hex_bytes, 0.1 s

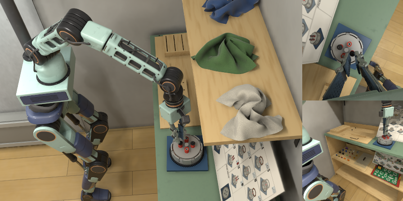R 2 1127 737, 5 99 -13, -77 -4 -64, 15. Base. Camera 2109, -7 77 63, 100 9 0

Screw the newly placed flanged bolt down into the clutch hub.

80F7FB81482F78F78BE4D800800800
